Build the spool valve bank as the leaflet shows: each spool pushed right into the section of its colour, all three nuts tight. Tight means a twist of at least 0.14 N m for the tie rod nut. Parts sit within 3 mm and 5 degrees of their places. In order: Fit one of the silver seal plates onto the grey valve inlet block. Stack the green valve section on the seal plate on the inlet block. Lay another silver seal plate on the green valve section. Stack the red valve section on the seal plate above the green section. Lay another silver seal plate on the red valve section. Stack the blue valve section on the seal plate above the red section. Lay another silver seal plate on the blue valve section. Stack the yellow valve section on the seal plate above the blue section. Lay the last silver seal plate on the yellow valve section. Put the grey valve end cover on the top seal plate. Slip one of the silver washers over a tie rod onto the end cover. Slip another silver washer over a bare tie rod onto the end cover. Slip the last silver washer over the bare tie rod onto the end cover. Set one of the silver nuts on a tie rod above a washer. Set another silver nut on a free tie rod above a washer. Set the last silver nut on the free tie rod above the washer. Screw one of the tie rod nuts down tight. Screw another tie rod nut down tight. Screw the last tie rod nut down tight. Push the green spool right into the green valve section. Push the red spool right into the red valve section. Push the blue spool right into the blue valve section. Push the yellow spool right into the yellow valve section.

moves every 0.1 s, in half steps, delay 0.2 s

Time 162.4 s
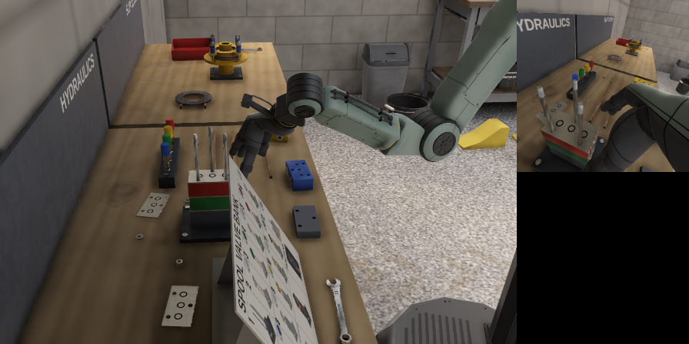C530 R491639502458590492488504599110t520492648i530619651m508624650r486549580e599623504

R548530577499448506500t500506500i500492499m500489500
R546530575499450506500i500496500m500494500
R543528572497454505500t501514500i500497501m500496500r500500498
R541528570497456505500t500502500i500498500r501500500
R539528567497456505500i500497500m500496500r500500501
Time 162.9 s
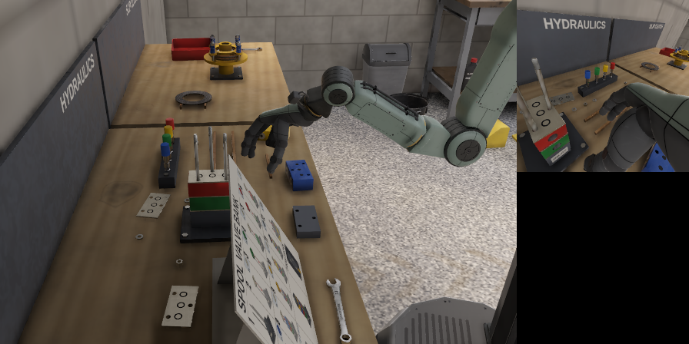C530 R504647521464588470440502580079t519508649i531606650m508606650r486549580e624634520

R538526565497456504500t500495500r500500501
R538526563497456504500t500505500i500499500
R536528562497456504500t501517499i499494500m500494499r500500497
R536528564495454503500t500499500i500499500m501500500r500500499
R535526566496452501500m500501500r500500501
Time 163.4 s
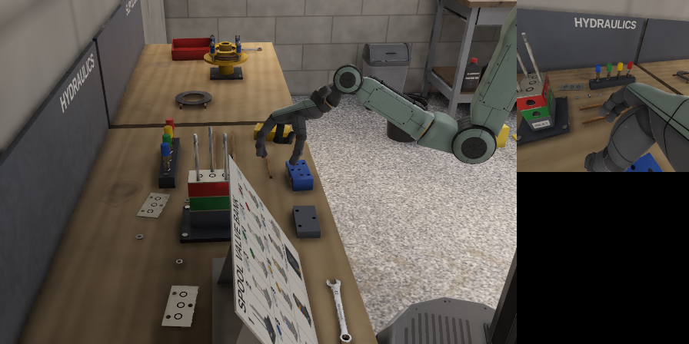C530 R515654539476586454412501548072t520512649i531603650m508602650r487549580e633636527

R537528569496448501500
R532524562496450501500t500496500m500501500r500500501
R525518548496458501500
R517516528498468500500
R510516510500480500500
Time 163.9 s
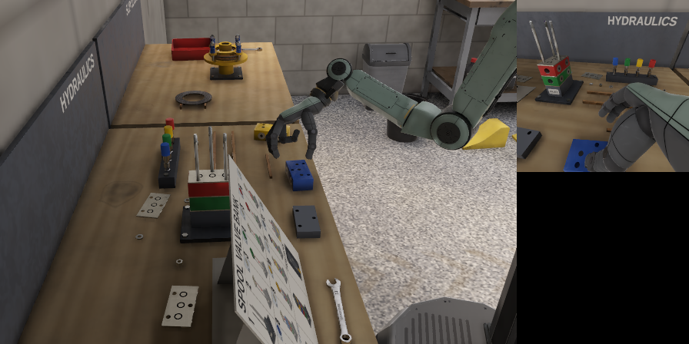C530 R526662557498583444400500504071t519511649i531602650m508601650r487549580e624633541

R504512501500490500500
hold
hold
R502512492500500498500
R501526484
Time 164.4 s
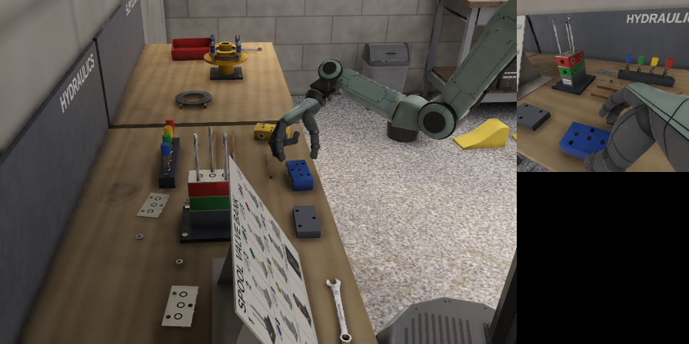C530 R529665561507582443401499486072t519511649i531602650m508602650r487549580e619630547

R502532480502500498500
R502532478
R504528480
R503522486
R502512492
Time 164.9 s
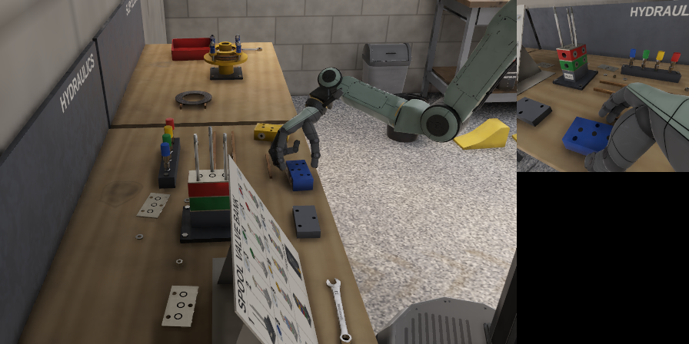C530 R529672557509582444401501486072t519511649i531602650m508602650r487549580e621631544

R501504496
hold
hold
Rt500503500i500498500m500497500
Rt500505500i500496500m500495500
Rm500495500
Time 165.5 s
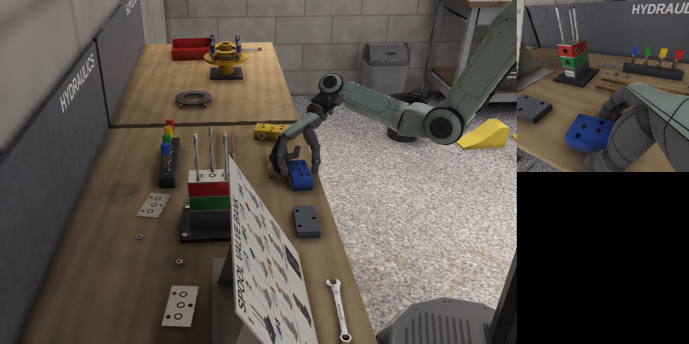C530 R529674555508583444401500486072t519511649i531602650m508602650r487548580e622632543

Rt500504500i500496500m500495500
Rt500504500i500495500m500495500
Rm500495500
Rt500504500i500495500m500495500
Rt500504500i500495500m500501500
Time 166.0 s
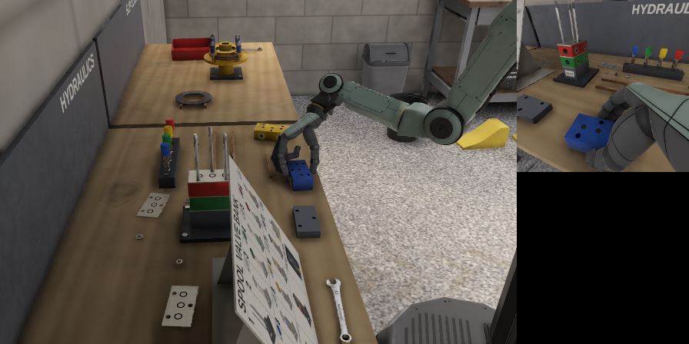C530 R529674555508583444401500486058t520518649i531595650m508593650r487548580e622632542

Rt500504500i500494500m500501500
Rt500506499i500496499m500496499
Rt501521496i499489498m500488497r500500497
Rt503536491i498482496m499482495r500500496
R503498496t503540488i498480495m499481494
R503488496t504541487i498479495m499480494r500500496
R500472498i498478495r500500497
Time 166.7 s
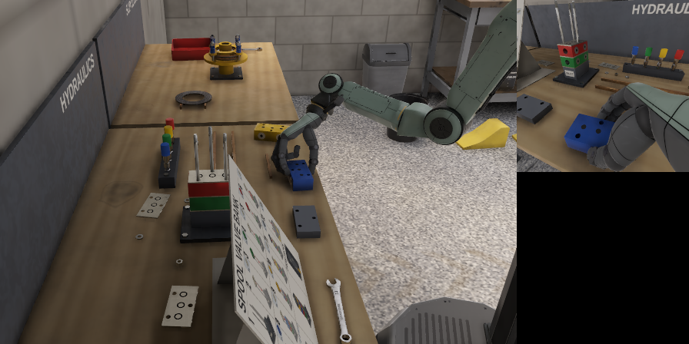C530 R529674555508583444401500486050t520521649i530590650m508591649r487549578e622632542

R498450500r500500497
R500440502m500479494r500500497
R501440504
R501456504r500501497
R499476504
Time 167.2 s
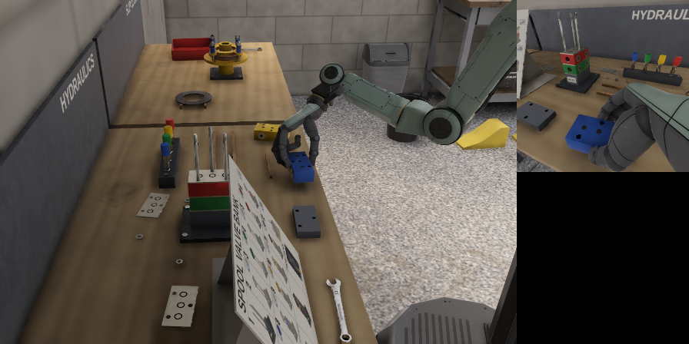C530 R530666554509583444401501486049t518522648i530590650m508591650r487549572e622632542

Rr500501497
hold
R500492500r500501498
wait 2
Rt507541487r500501499
R502492500
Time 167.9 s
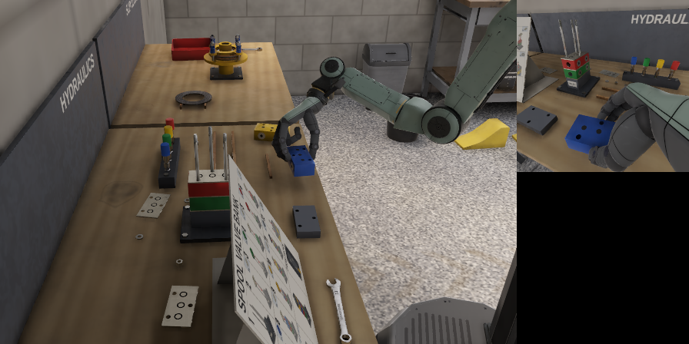C530 R529662555509582444401501486049t518522648i530590650m508591650r487551568e621631543

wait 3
R495474493498510500500
R489452482498524500500
R480428469500536502500
R472414458500544502500
R463406450500546502500t508541487m499479493
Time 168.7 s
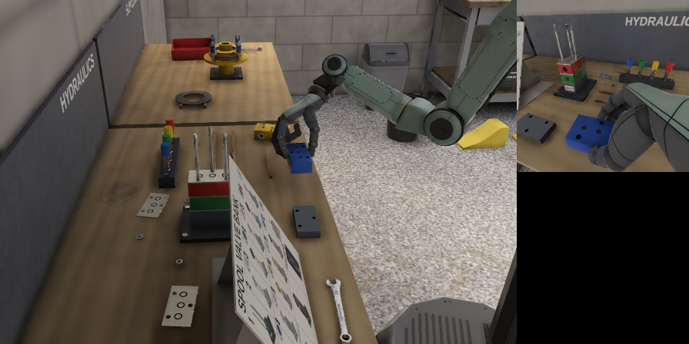C530 R528658553504582443400501495049t518522649i530590650m508591650r487552567e623632541

R458406447500548502500
R454406444499548504500
R453408441499548504500
R451412439498546502500
R449418439498546502500
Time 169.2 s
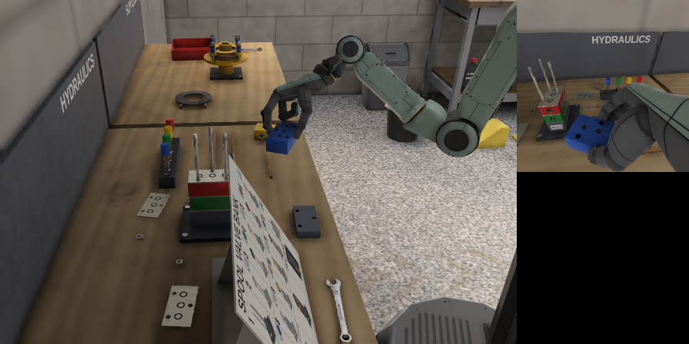C530 R516635539478583448408500538049t519522649i530590650m507590650r487552567e626634531

R445424440500546502500
R445428440500544502500
R441432439498546502500
R437436436498548500500
R436442434498548500500
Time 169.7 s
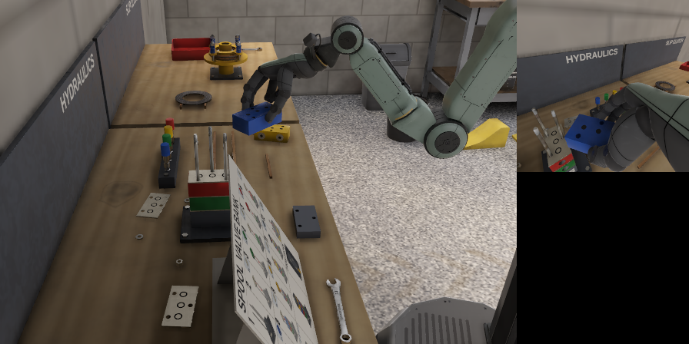C530 R502617524459582461430499571049t520522649i530590650m507590650r487552567e610630522

R436452434498550502500
R441464439498548502500
R453480452500544502500
R468498467500538502500
R485514483500524502500
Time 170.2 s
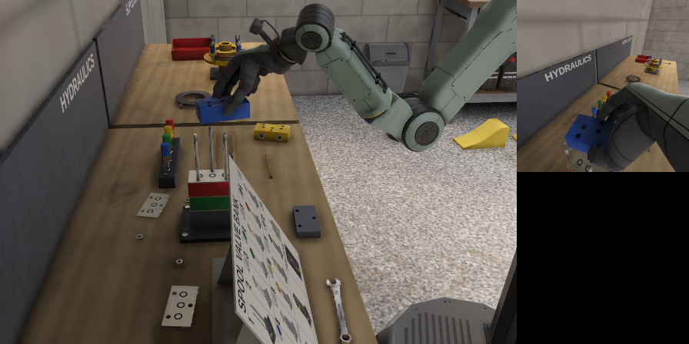C530 R481603505445582484474501596049t520522649i530590650m507590650r487552567e587615503

R497516495500512502500
R504506501
hold
R506490501498500500500t505541487
hold
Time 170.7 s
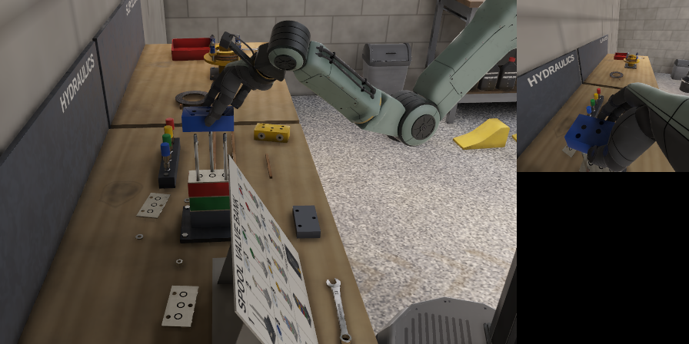C530 R476607500443582497494500600049t520522649i530590650m507590650r487552567e582609497

hold
hold
hold
R506488501
R508488502
hold
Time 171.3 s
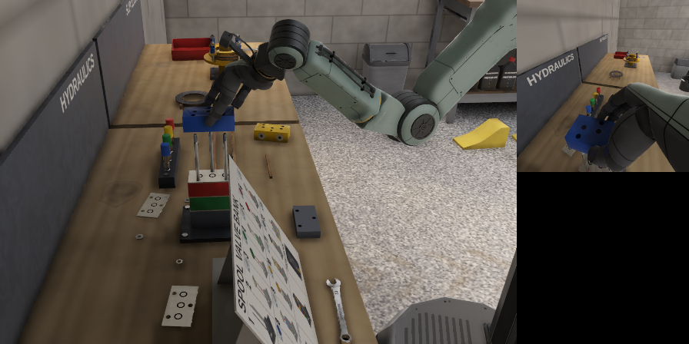C530 R476607500443582496495501600049t519522649i530590650m507590650r487552567e582609497

hold
R504490501
R504494501501498504500
R504498501503496505500
R504502499503498505500
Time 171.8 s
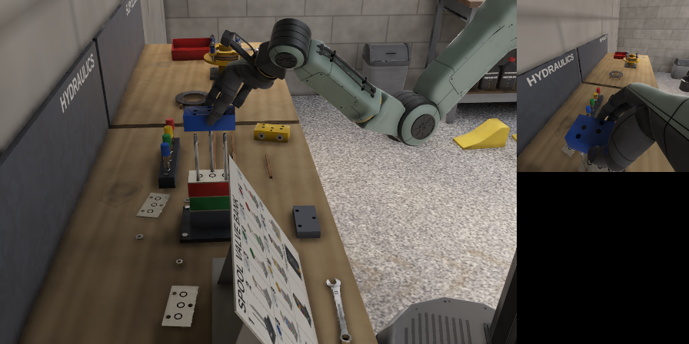C530 R476607500443582496494501600049t519522649i530590650m507590650r487552567e582609497

R504500499
R504498499
R504496501
R504498501
R506500501
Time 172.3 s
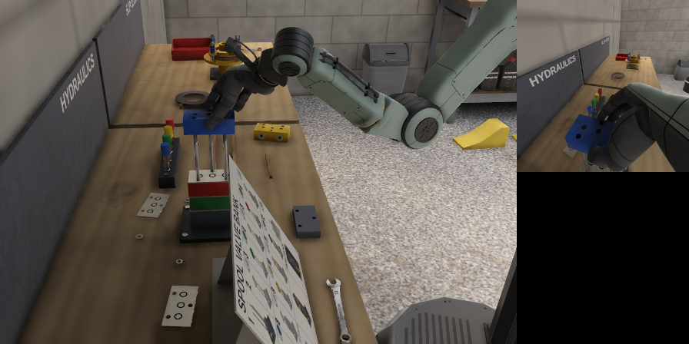C530 R476609500441581496493499600049t519522649i530590650m507590650r487552567e584611497

R506500501
R504500501
R504500501
R504500501
R504500501
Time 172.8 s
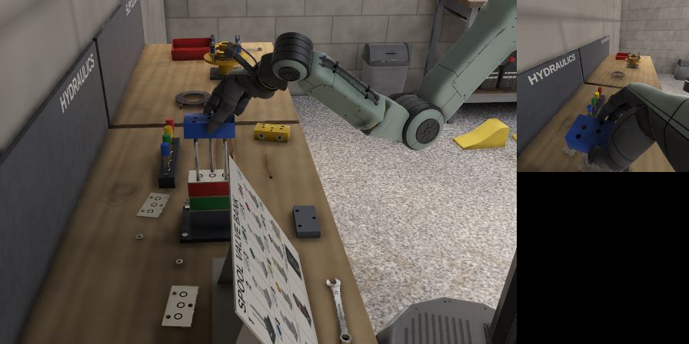C530 R476612500441581496493499600049t519522649i530590650m507590650r487552567e585612498

R504500501
R504498501
R504498501
R504496501
R504496501
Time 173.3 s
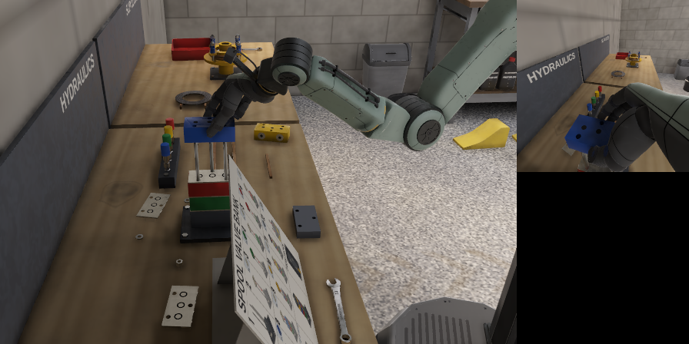C530 R476614500441581496493499600049t519522649i530590650m507590650r487552567e586612498

R506496501
hold
R504496499
hold
hold
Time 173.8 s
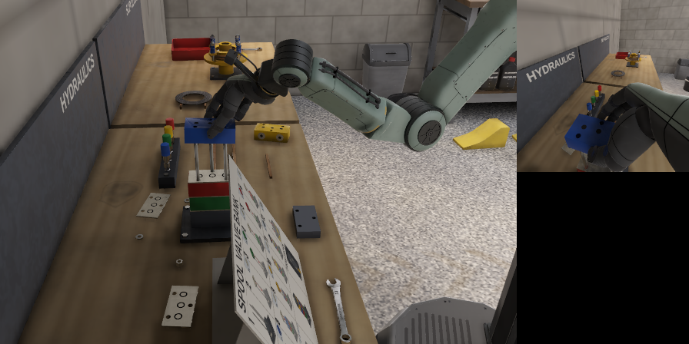C530 R476615500441581496493499600049t519522649i530590650m507590650r487552567e587613498

R500486498501498496500
R500480498499496494500
hold
hold
R504492499
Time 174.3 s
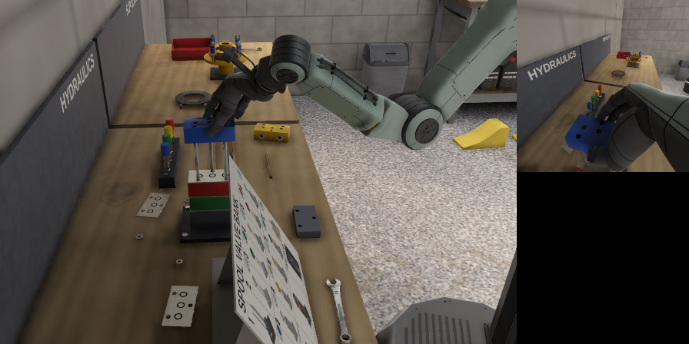C530 R476614500444582495491500600049t519522649i530590650m507590650r487552567e585612498

R504496499
R504498499500500500500
R504498499
R504498499t504541487i499479495
R502500498
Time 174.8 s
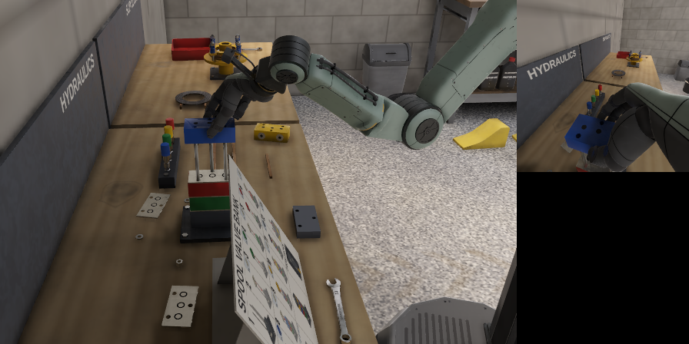C530 R476614500444583495492500600049t519522649i530590650m507590650r487552567e585612498

hold
hold
hold
R502490498501500496500
R500484498
R500484498
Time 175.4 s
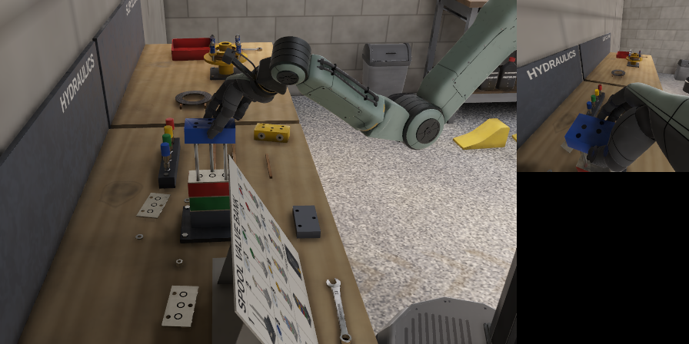C530 R476615500443582495492500600049t519522649i530590650m507590650r487552567e585612498

R504488499500498498500
R504494499
R504498499
R504500499
R504500499
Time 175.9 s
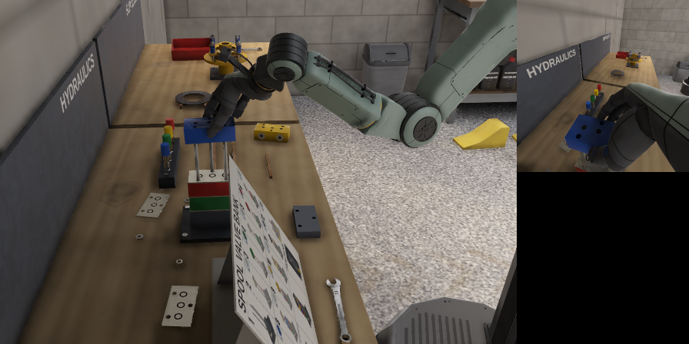C530 R476614500446584496492499600049t519522649i530590650m507590650r487552567e584610498

R504502499500500500500
R502504498
hold
hold
hold
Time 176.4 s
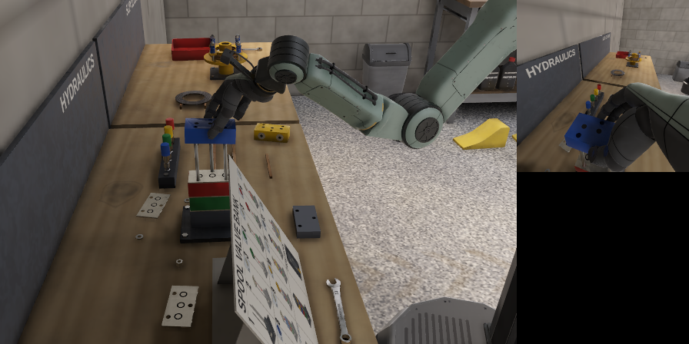C530 R476615500445583496492500600049t519522649i530590650m508590650r487552567e585611498

R498490498501500494500
R498476498502500490500
R502474498
hold
R504488499
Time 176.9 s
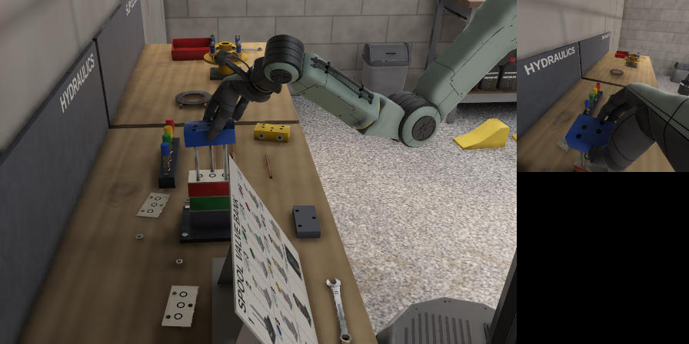C530 R476615500449586497492499600049t519522649i530590650m507590650r487552567e583609497

R504496499
R504500499
R504500499
R504498499
R504498499
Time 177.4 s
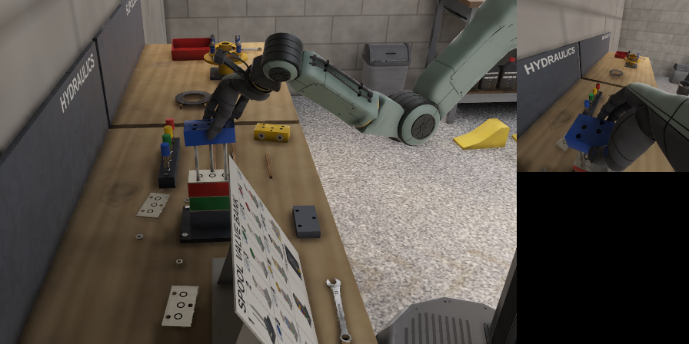C530 R476615500449586497492499600049t519522649i530590650m507591650r487552567e582609497

hold
hold
hold
R502500498
R502510498
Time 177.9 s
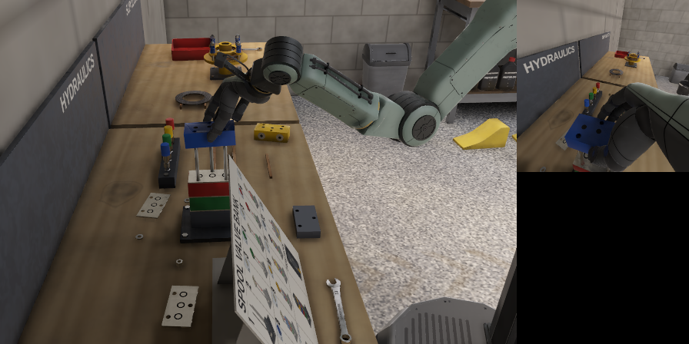C530 R476616500449586497492499600049t519522649i530590650m507590650r487552567e583609497

R502526498
R502540498
R502556498
R502562498
R502560498
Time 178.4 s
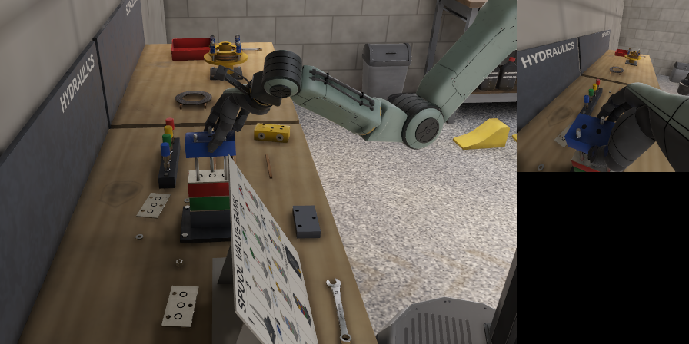C530 R476624500449586497492499600049t519522649i530590650m507590650r487552567e585611498

R502546498
R502526498
R502512498
R502502498
hold
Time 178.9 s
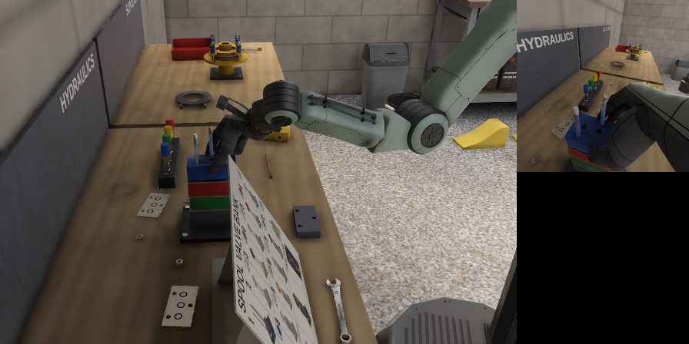C530 R476638500449586497492499600049t519522649i530590650m507591650r487552567e589615499

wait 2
R504492499
hold
R504492499500500500500
hold
R502498500t502525495i499487498m500487497
Rt500504500i500498500m500498500
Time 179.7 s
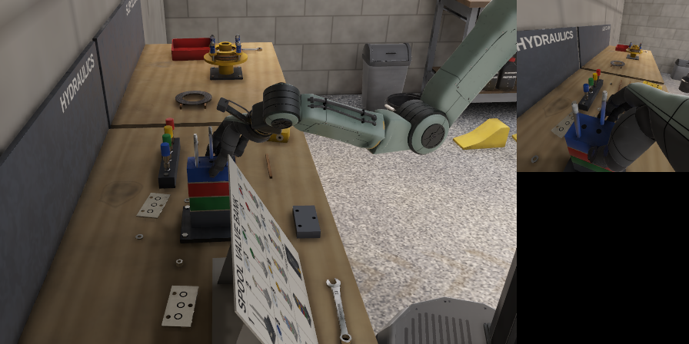C530 R476638500449586497492499600049t519522649i530590650m507591650r487552567e589615500

R502496498t500499500i500501500m500501500
hold
Ri500501500
Rt500499500m500500499
Rt500496500i500503500m500503500
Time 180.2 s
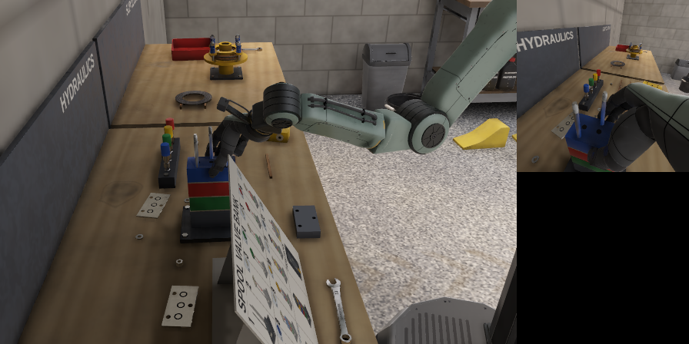C530 R476638500449586497492499600054t519520649i530593650m508593651r487552567e589615500

Rt501491499i500507499m500507499r500498505
Rt501492500i500510500m500510500r500498506
Rt500496500i500506500m500505500r500499506
Ri500501500m501500500r500499507
Ri500497500r500499506
R504494501r500499505
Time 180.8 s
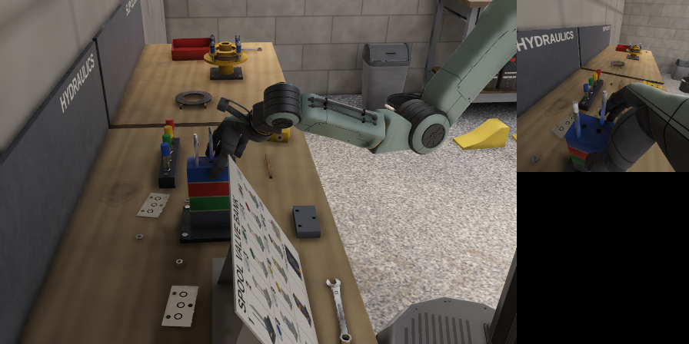C530 R476638500449586497492499600072t519512649i530603650m508602650r487550573e589615500

R510482500m500499500
R518466500500498498500
R529448498
R533432497
R527416495t500501500
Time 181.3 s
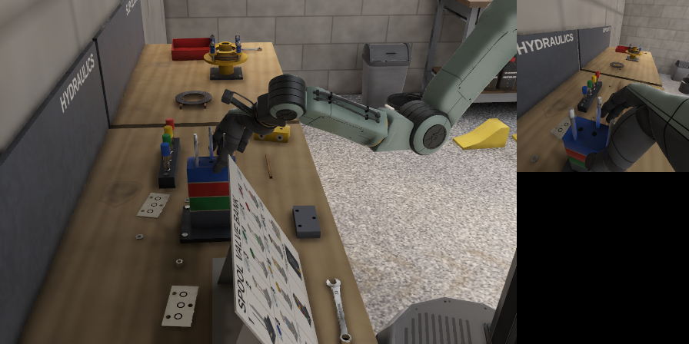C530 R479633500449586496491499600069t519512649i530600650m508600650r487549580e590616500

R518410502
R505414515
R496428528
R494448529
R495468524
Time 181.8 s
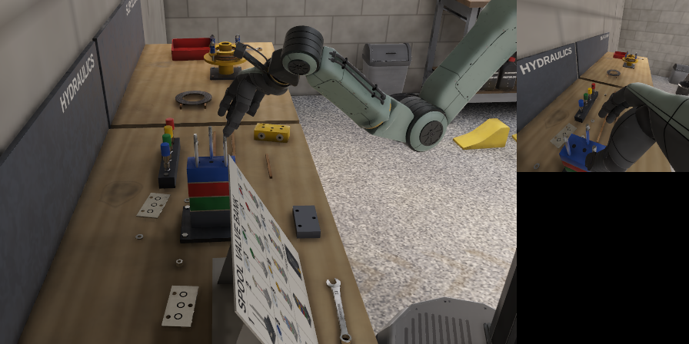C530 R484610501449586496491499600068t519512649i530600650m508600650r487549580e587613498

R498486512
hold
hold
hold
R500500500
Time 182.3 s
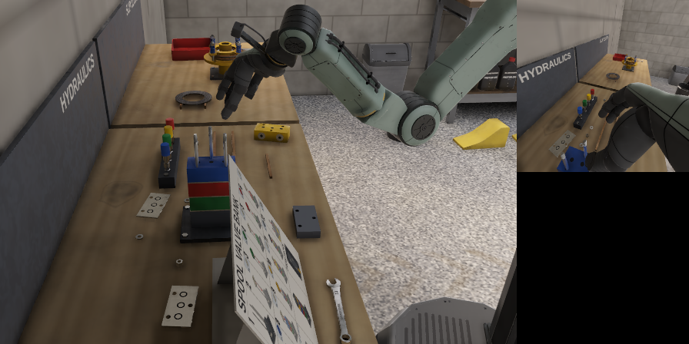C530 R483604505450586496491499600068t519513649i530600650m508600650r487549580e583610499

R498502500
R498504500
R498502500
hold
hold
hold
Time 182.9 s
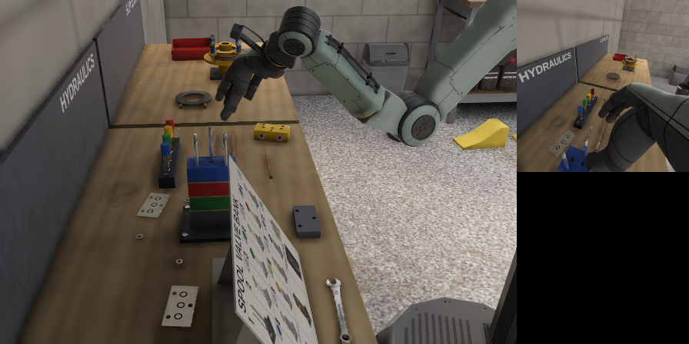C530 R483605505450586496491499600068t519513649i530600650m508600650r487549580e583610499

Rt500499500i500501500m500499500
Rt500494501i498508501m499486495
Rt500485501i494516501m498465477
Rt500479500i493521499m499458455
Rt500482498i492515498m501470453
Ri495508498
Rm501497488
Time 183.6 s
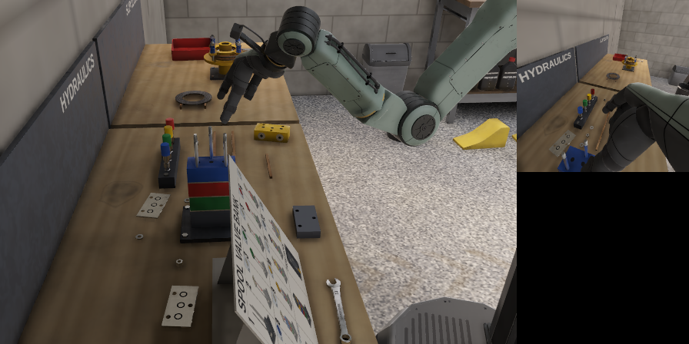C530 R483605505450586496491499600076t519494649i524621650m507558614r487549580e583610499

Rm500499493
Rm500501495
hold
B503500500
B511500500
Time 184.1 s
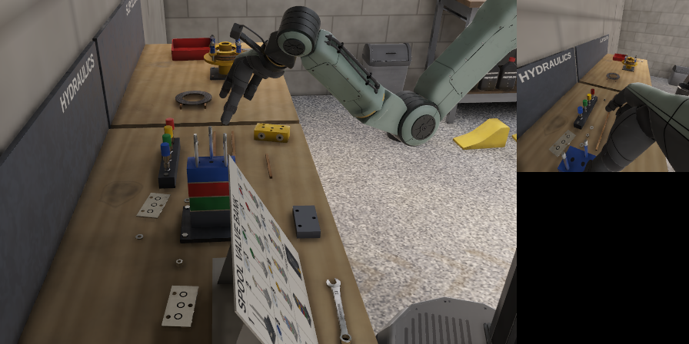C530 R483605505450586496491499600082t519488648i520625648m508552591r487549580e583610499

B521500500
B530500500
B538500500
B546500500
B552500500
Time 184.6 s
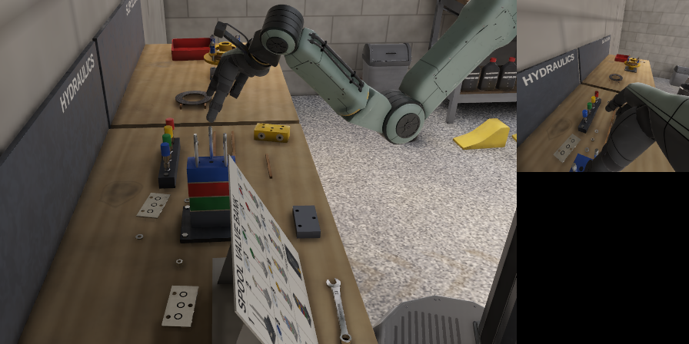C530 R475604507449586496491499600082t519488648i520625648m508553590r487549580e575610501

B555500500
B557500500
B559500500
B558500500
B555500500
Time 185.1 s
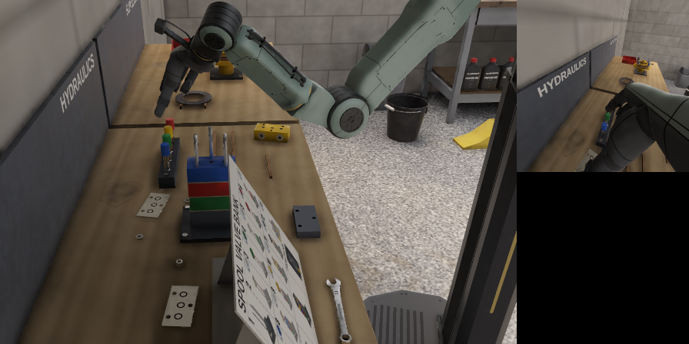C530 R444605515450586496491499600082t519488648i520625648m508553590r487549580e547610508

B551500500
B545500500
B538500500
B529500500
B520500500
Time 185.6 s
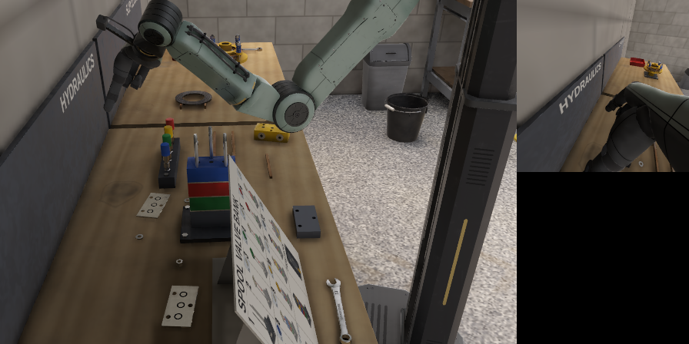C530 R416605522450586496491499600082t519488648i520625648m508553590r487549580e518610515

B511500500
hold
hold
hold
hold
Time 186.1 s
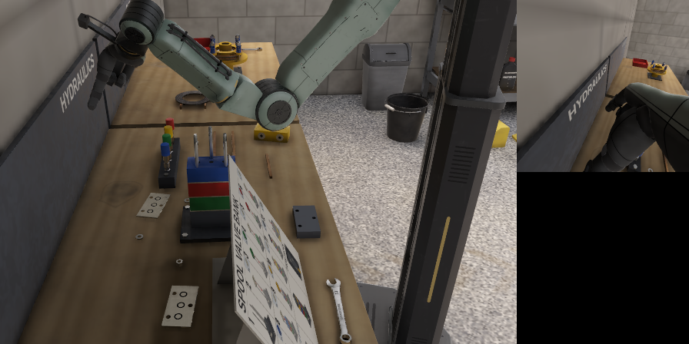C530 R409605524450586496491499600082t519488648i520625648m508553590r487549580e509610517

hold
hold
hold
hold
hold
